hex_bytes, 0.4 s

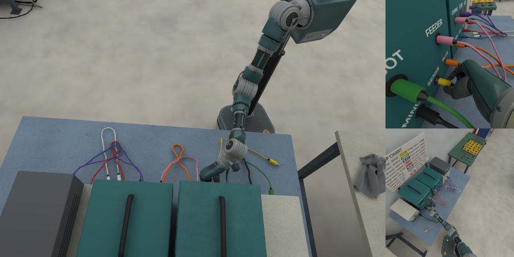R 151 1052 280, 5 77 -64, -100 5 -2, 4, tips 15 34 124, 16 60 126, 7 45 62, -10 43 56, -22 42 51. Base. Camera 1108, 7 87 49, 100 -8 0

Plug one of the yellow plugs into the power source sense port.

800800800800800800FFF81D8917A782277C799800800800800800800800800800800800800
